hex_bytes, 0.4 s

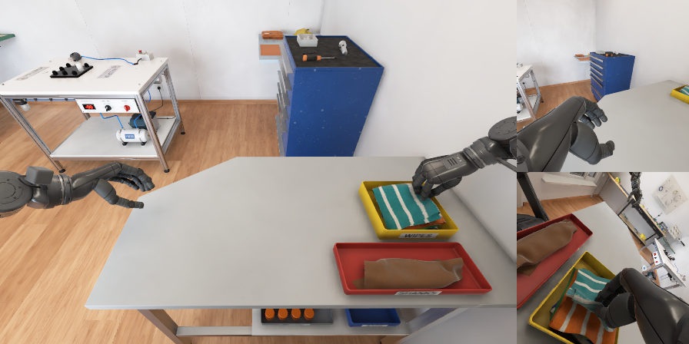R 466 483 423, 2 100 9, -100 1 1, 0, tips 15 35 124, 22 50 125, 3 49 125, -12 47 121, -28 49 109. L -271 404 356, 65 75 4, -13 17 -98, 36, tips 15 -21 124, 21 -73 125, 4 -72 125, -13 -73 121, -28 -75 109. Base. Head 0 40. Camera 574, 0 68 73, 100 0 0

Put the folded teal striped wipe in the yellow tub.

80D7648AA8367AA81CFFF8008008008008008008008008008008008008008008008058018018008008009F0800800800800800800800800800800800800800800800800800800800800
